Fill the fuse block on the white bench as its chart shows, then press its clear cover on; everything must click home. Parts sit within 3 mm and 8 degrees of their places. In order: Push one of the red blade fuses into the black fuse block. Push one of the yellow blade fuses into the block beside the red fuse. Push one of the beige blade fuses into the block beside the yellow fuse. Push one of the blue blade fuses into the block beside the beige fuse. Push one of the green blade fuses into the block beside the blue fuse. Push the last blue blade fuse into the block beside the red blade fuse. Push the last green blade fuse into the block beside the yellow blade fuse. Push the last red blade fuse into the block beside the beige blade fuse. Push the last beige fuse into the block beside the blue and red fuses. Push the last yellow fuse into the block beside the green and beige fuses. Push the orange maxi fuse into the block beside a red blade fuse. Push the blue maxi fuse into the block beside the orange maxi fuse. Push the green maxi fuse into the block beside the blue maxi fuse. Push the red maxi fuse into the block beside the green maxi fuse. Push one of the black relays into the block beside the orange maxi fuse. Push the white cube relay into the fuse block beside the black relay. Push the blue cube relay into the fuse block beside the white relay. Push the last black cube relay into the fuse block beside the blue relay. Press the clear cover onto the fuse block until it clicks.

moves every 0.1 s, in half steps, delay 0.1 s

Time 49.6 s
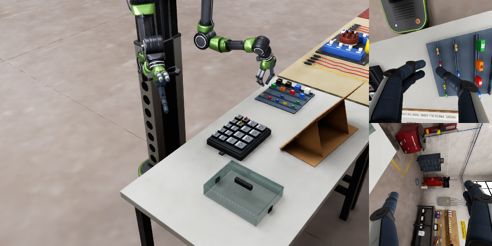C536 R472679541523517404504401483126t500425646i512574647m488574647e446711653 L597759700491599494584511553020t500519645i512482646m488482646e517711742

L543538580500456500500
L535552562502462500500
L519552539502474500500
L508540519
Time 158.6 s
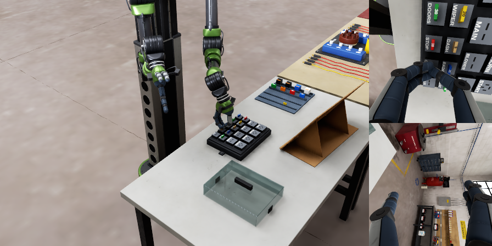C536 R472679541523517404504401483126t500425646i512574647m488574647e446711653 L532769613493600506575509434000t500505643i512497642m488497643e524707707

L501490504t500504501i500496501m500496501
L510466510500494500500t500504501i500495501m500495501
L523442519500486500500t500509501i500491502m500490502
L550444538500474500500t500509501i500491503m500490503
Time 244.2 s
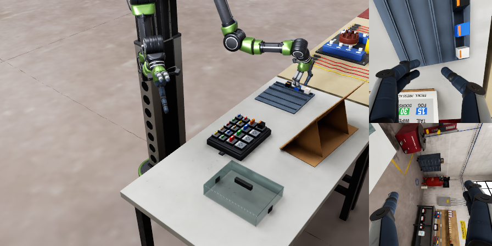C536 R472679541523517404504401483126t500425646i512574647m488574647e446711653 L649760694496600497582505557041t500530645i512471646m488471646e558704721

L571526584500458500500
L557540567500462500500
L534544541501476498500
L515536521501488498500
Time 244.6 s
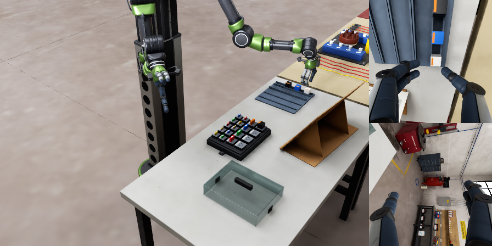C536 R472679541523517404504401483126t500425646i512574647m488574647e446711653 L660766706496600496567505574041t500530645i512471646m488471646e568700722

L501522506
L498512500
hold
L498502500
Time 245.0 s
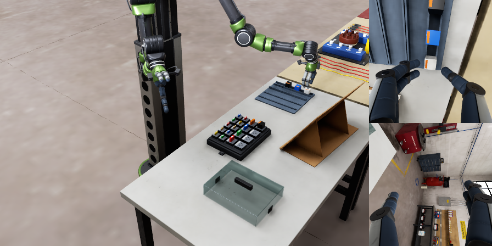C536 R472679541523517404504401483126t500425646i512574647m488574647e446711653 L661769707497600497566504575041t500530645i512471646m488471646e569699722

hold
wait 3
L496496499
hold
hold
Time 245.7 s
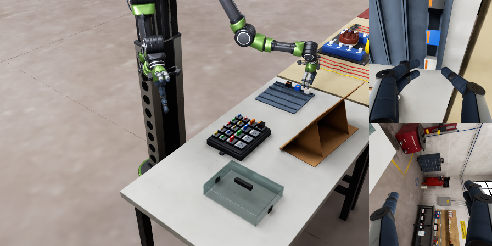C536 R472679541523517404504401483126t500425646i512574647m488574647e446711653 L661769707497600497566504575041t500530645i512471646m488471646e569699722

hold
hold
L499516502
L500532502
L500538502
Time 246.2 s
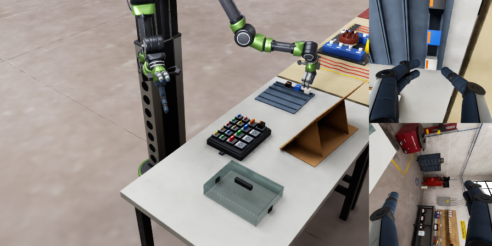C536 R472679541523517404504401483126t500425646i512574647m488574647e446711653 L660770707497600497566504575041t500530645i512471646m488471646e569699722

L498532500
L498522500500498500500
L498512500
L498504500500500500500
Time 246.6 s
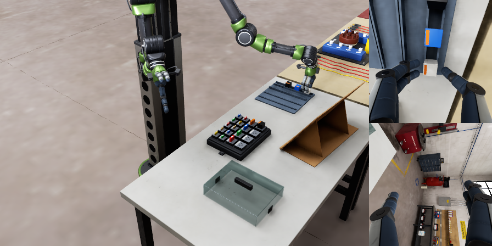C536 R472679541523517404504401483126t500425646i512574647m488574647e446711653 L661776707497600497565504576041t500530645i512471646m488471646e571698721

hold
hold
hold
Lt500496500i500504500m500503500
Lt500495500m500504500
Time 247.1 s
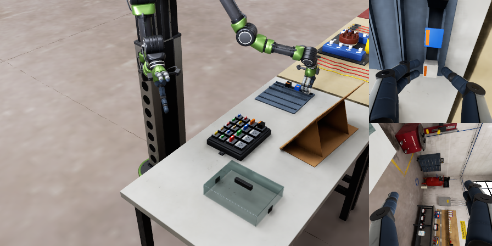C536 R472679541523517404504401483126t500425646i512574647m488574647e446711653 L661777707497600497565504576041t500530645i512472646m488471646e571698721

Li500504500
Lt500495500i500504500m500504500
Lt500495500i500504500m500504500
Lt500495500i500504500
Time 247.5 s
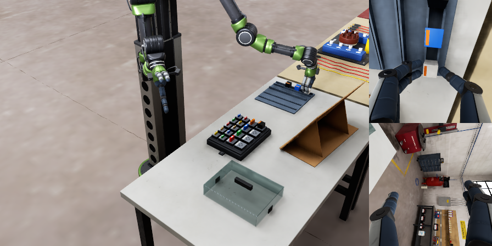C536 R472679541523517404504401483126t500425646i512574647m488574647e446711653 L661777707497600497565504576030t500524645i512477646m488476646e571698721

Lt500495500i500504500m500504500
Lt500501500i500504500
Lt500499500i500501500m500499500
Lt500489496i500507498m500506498
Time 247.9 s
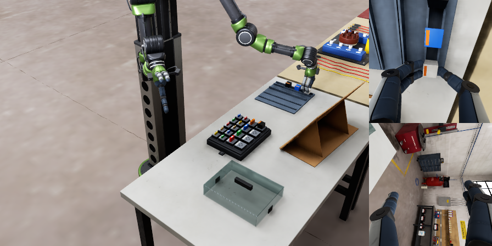C536 R472679541523517404504401483126t500425646i512574647m488574647e446711653 L661776707497600497565504576026t500522646i512479647m488479646e571698721

Lt500479491i500514495m500514495
Lt500474487i500520492m500519493
L500492500t500476489m500520493
L498460500500504500500i500521492
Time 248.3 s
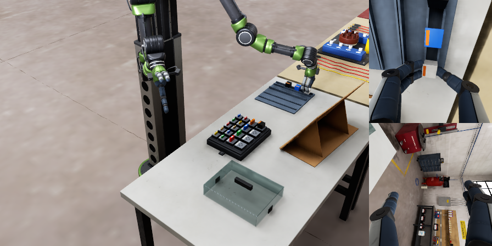C536 R472679541523517404504401483126t500425646i512574647m488574647e446711653 L661776707497600497565504576022t500518644i512479647m488479646e571698721

L495422497500512500500
L481396482500524500500
L464392461500534500500
L438416436500540500500
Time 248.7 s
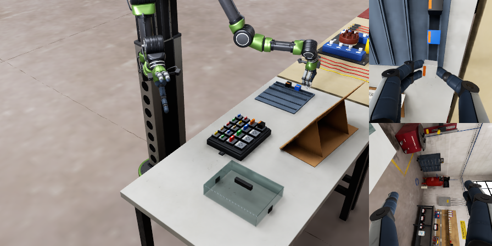C536 R472679541522517404504401483126t500425646i512574647m488574647e446711653 L659762704497600497573504568021t500518644i512479647m488479646e565701722

L421444414500544500500
L409472400500544500500
L404486395500544502500
L404496395499544502500
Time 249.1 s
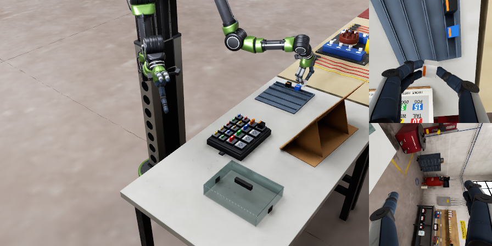C536 R472679541522517404504401483126t500425646i512574647m488574647e446711653 L644755688497600499588504547021t500518644i512479647m488479646e554705721

L404498397499544502500
L404500397498544500500
L404498397498544500500
L404498395498542500500
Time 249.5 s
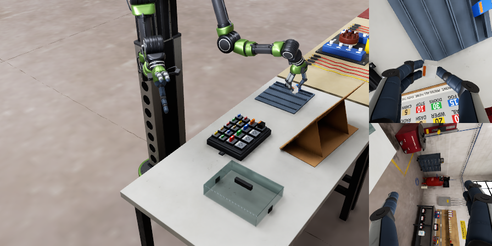C536 R472679541522517404504401483126t500425646i512574647m488574647e446711653 L628754670496600500598504522021t500518644i512479647m488479646e546708720

L404500395498542500500
L404500395498542500500t500478490i500522491
L406500396500544500500
L406498396500544502500
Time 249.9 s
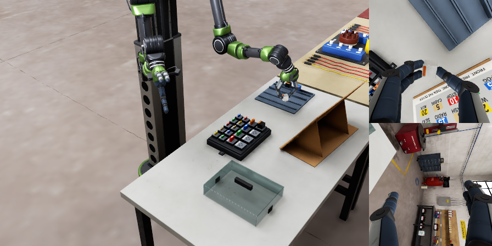C536 R472679541522517404504401483126t500425646i512574647m488574647e446711653 L614755654496600500600504500021t500518644i512479646m488479646e542708718

L406498396499544502500
L404498397499544502500
L404498397498544500500
L404498397498542500500
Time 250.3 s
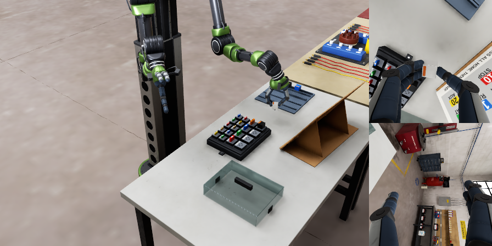C536 R472679541522517404504401483126t500425646i512574647m488574647e446711653 L596755633496600502595504470021t500518644i512479646m488479646e539707712

L404500397498542500500
L406502396498542500500
L407508400498544500500
L418522410499540502500
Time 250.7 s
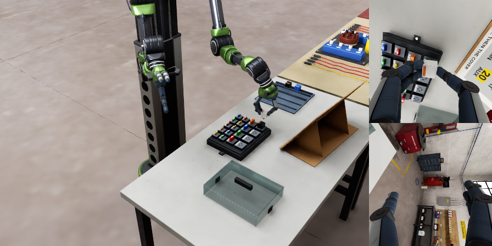C536 R472679541522517404504401483126t500425646i512574647m488574647e446711653 L580755615497600503585504447021t500518644i512479646m488479646e537705704

L431536425499534502500
L457540455499522502500t500479491m500520492
L479536480498512500500
L495524497
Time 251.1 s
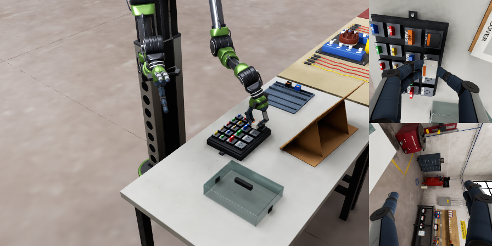C536 R472679541523517404504401483126t500425646i512574647m488574647e446711653 L570762604497600504575505434021t500518644i512480646m488479646e536702698

L501514504
hold
L501500504
hold
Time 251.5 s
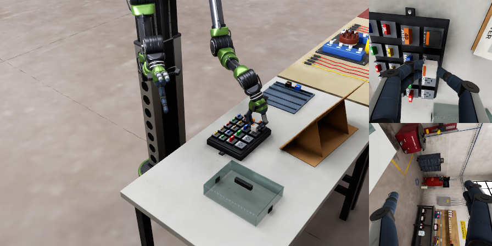C536 R472679541523517404504401483126t500425646i512574647m488574647e446711653 L571764605497600503575505434021t500518644i512480646m488479646e536703698

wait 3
L501498504
hold
hold
L501498504
hold
hold
L500502502503498503500
L500506502505496505500
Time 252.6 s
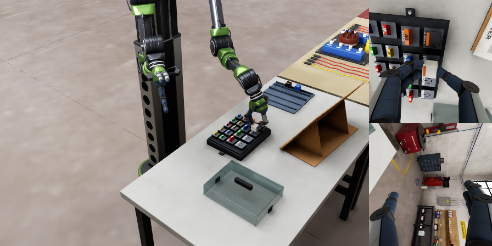C536 R472679541523517404504401483126t500425646i512574647m488574647e446711653 L571764605496600503575505434021t500518644i512480646m488479646e536703698

L502508500505496505500
L500508502
L500510502
L499510502
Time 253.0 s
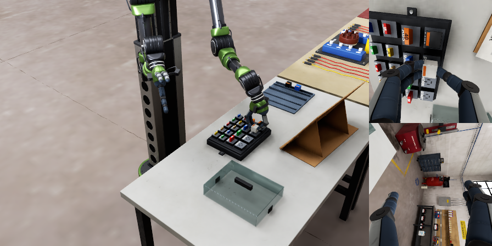C536 R472679541523517404504401483126t500425646i512574647m488574647e446711653 L571765605494600506576508436021t500518644i512480646m488479646e537702696

L500508502
hold
L501502504
hold
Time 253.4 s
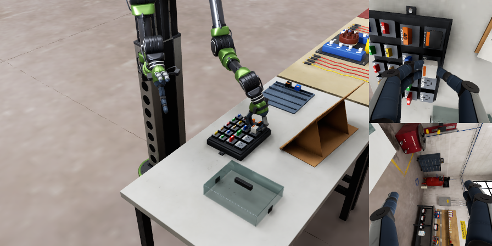C536 R472679541523517404504401483126t500425646i512574647m488574647e446711653 L571766605494600506576508435021t500518644i512480646m488479646e537701696

hold
L501512504t500479492i500522490
L499520504
L497530507
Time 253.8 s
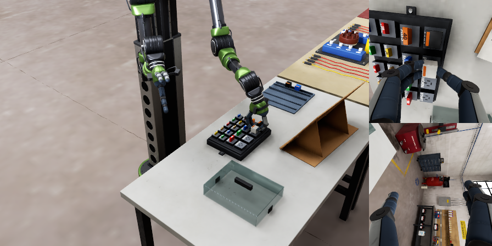C536 R472679541523517404504401483126t500425646i512574647m488574647e446711653 L571767605494600505576508435021t500519644i512480646m488480645e537701696

L496534509
L496532511
Lt500475488i500518494m500517494
hold
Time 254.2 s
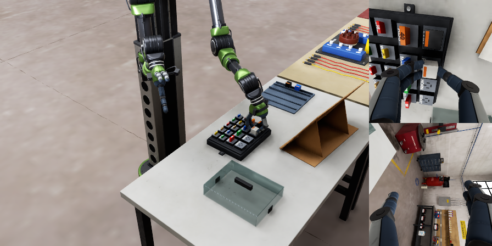C536 R472679541523517404504401483126t500425646i512574647m488574647e446711653 L571768605494600505576507435021t500519644i512480645m488480645e537701696

L498524509
hold
hold
L500514508t500483493i500516496m500515496
